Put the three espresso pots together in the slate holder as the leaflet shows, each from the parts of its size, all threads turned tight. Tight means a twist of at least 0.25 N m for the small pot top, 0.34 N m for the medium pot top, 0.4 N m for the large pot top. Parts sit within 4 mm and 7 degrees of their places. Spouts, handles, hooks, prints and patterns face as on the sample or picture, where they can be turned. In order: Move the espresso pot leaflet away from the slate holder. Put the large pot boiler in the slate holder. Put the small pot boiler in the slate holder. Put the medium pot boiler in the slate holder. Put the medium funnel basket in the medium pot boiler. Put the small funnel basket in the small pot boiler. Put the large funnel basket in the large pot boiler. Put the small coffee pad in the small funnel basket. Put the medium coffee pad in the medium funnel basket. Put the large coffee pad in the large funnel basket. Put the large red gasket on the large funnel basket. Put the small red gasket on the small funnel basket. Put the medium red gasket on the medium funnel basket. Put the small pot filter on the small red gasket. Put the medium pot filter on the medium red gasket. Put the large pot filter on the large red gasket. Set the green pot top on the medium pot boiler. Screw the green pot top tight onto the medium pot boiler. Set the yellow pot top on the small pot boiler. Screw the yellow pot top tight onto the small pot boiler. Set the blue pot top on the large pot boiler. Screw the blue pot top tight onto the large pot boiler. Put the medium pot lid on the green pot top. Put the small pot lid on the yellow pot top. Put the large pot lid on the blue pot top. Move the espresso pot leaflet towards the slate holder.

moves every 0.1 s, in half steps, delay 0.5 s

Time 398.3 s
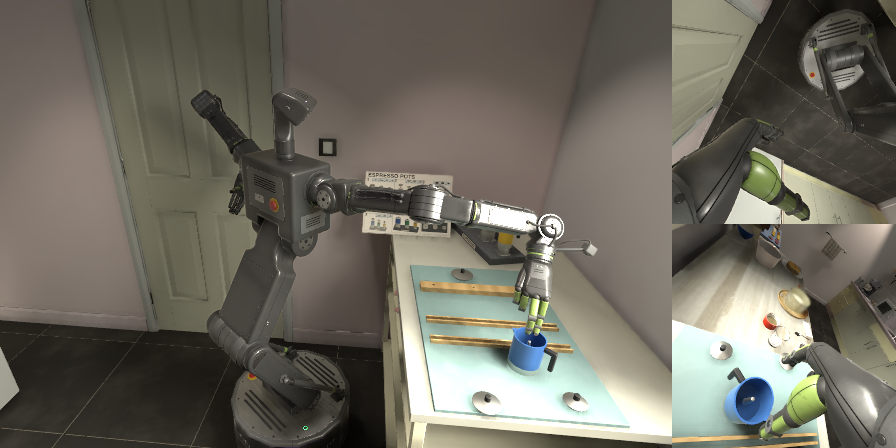C525 R627651445500600500457500410094t515491624i523598627m506602626r490540566l478540559e563593480 L396656636463530412504406466096t515512623i521394624m504394625r487393622l472396602e376558645

hold
hold
R502508504
R502520506
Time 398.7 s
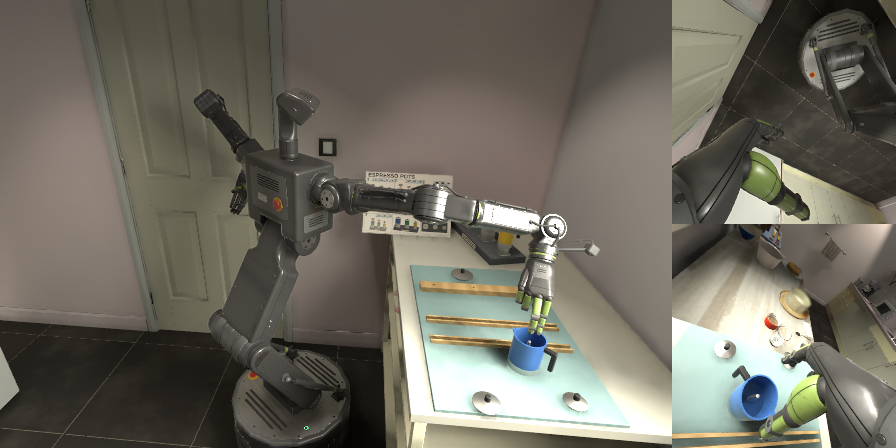C525 R628651445500600500457500410094t515491624i523598627m506602626r490540566l478540559e563593480 L396656636463530412504406466096t515512623i521394624m504394625r487393622l472396602e377557645

R502532506
R505538508
R505534508
R502524506
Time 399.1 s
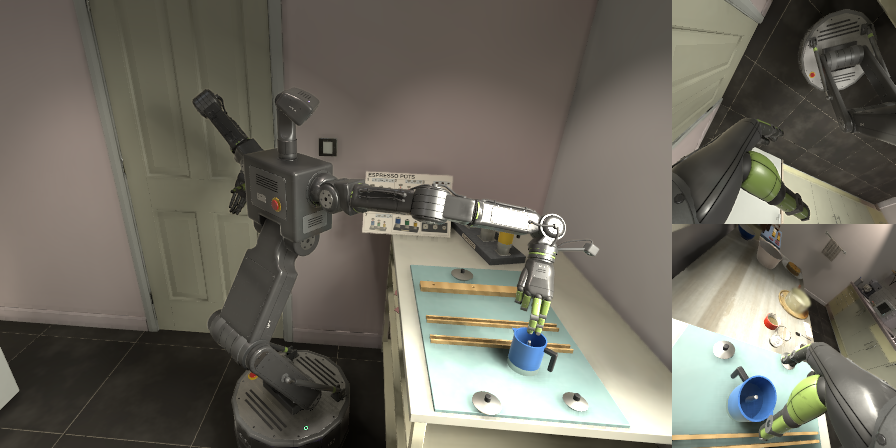C525 R628652445500600500457500410094t515491624i523598627m506602626r490540566l478540559e563593480 L396656636463530412504406466096t515512623i521394624m504394625r487393622l472396602e376557645

hold
R498500502
hold
hold
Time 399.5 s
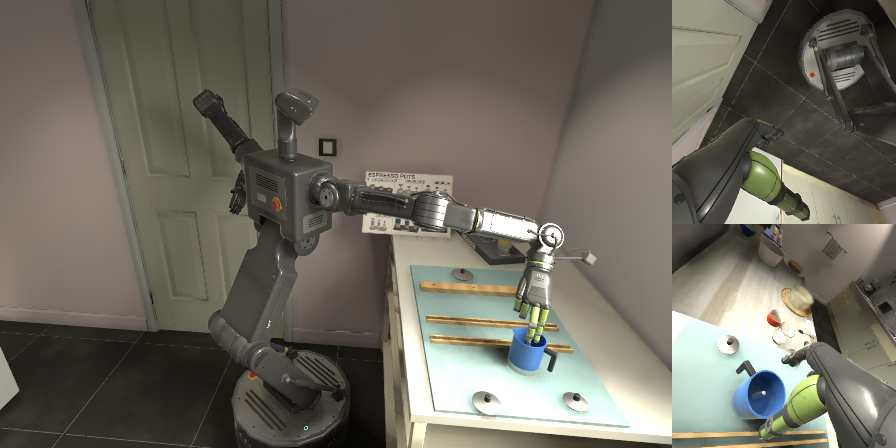C525 R629660447500600500457500410094t515491624i523598627m506602626r490540566l478540559e565599480 L396656636463530412504406466096t515512623i521394624m504394625r487393622l472396602e376557645

R500510502
R500524502t500501501i501503499m500498500
R500530500t500506502i500504499
R498530500t500505500i500502499m500496500
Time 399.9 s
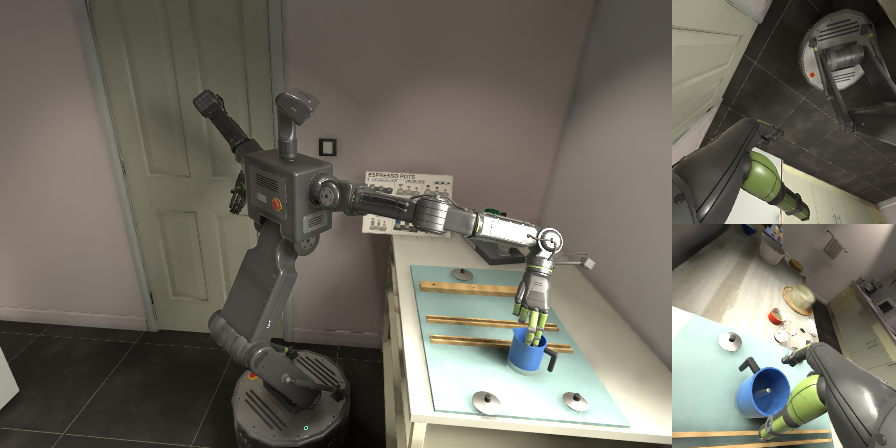C525 R629662447500600500457500410094t515491624i523598627m506602626r490540566l478540559e565600480 L396656636463530412504406466096t515512623i521394624m504394625r487393622l472396602e376557645

R498530500t500510500i500494499m500489500
R498524502t500509499m500489500
R500512502t500503500i500492499m500496500
R500502502t500497500i500498500m500497500
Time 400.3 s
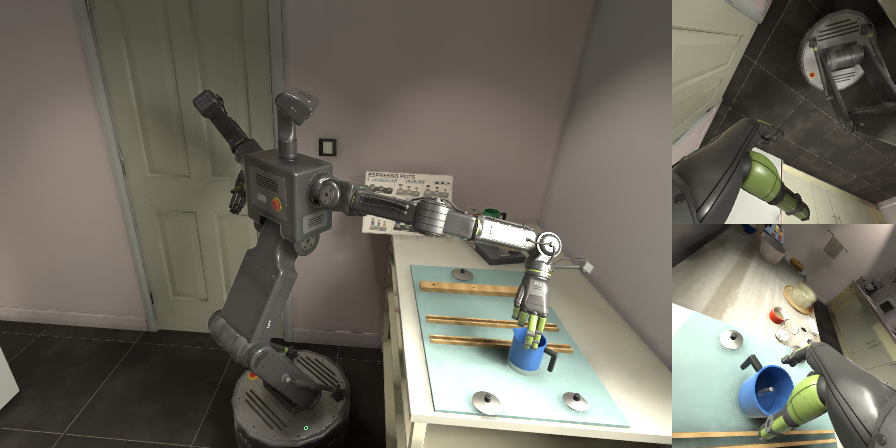C525 R629666447500600500458500409091t515493625i523598627m506601626r490540566l478540559e565603481 L396656636463530412504406466096t515512623i521394624m504394625r487393622l472396602e376557645

Rt500503500i500501500m500499500
Rt500518500i500495501m500492499r500500498l501500499
Rt501532497i499487500m500486498r500500497l501500497
Rt502538495i499482500m500481497r500500497
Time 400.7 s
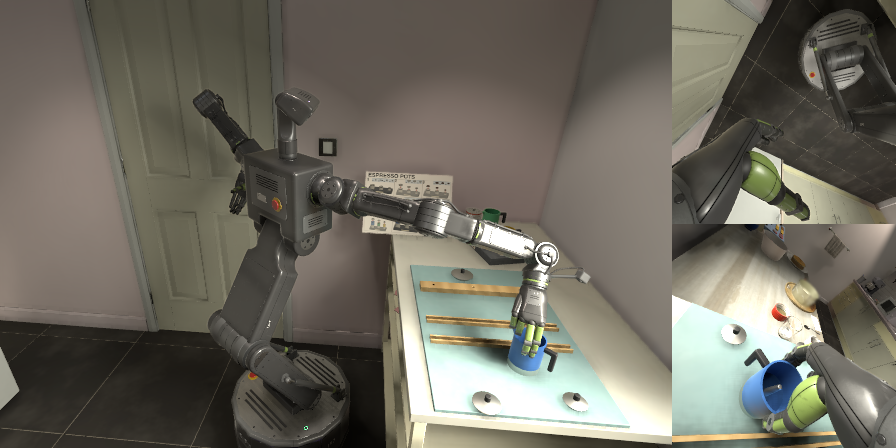C525 R629672447500600500458500409074t515502624i523591626m506591626r490540566l478540559e567603483 L396656636463530412504406466096t515512623i521394624m504394625r487393622l472396602e376557645

R498494502t502533496i499484500m500482498r500500497l501500497
R498478502t502530497i499485500m500483498r500500497
R500460504500498500500t502526497i499487500m500485498r500500497l500500498
R505456512500492500500t502524498i499489500m500487498r500500497l500500498e489490489 Le500500500
R501460514500488500500t501522498i499490500m500488498l500500498
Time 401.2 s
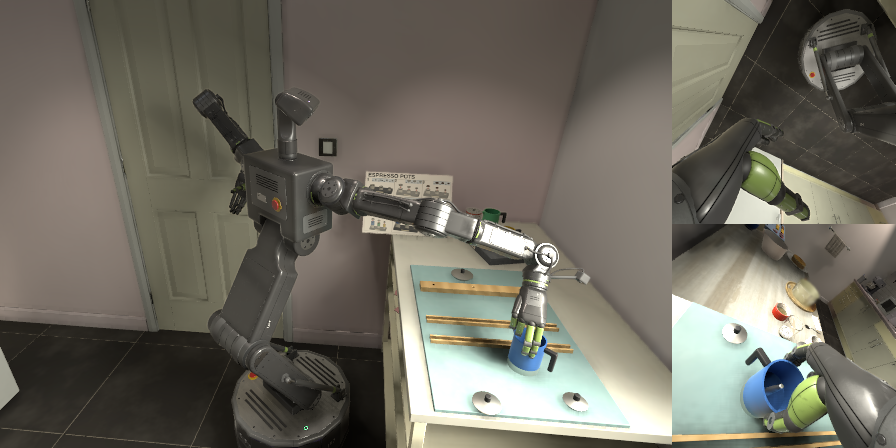C525 R629672447500600500458500409070t515505625i523591626m506590625r490540564l479540557e567603483 L396656636463530412504406466096t515512623i521394624m504394625r487393622l472396602e376557645

R499462512498488498500t501521499i499491500r500501497l500501498
R497468512498486498500t500519499i499492500m500490499l500501498
R500476518500476500500t500517499i499493500m500491499
R502482524500466500500t500516499r499501499l500501499
